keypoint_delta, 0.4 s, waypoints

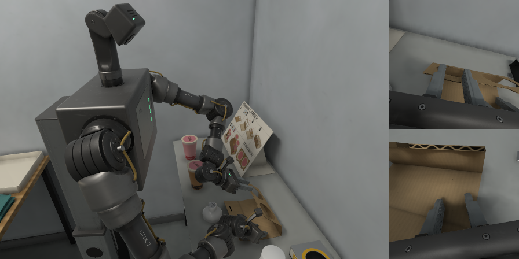R 231 847 689, 62 65 43, 57 0 -82, 36. L 201 726 823, 87 46 15, 17 0 -99, 29. Base. Camera 863, -2 47 88, 100 4 0

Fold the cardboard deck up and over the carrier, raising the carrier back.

R500509500497505497497505497 L516504504495501529505501472 B500500500
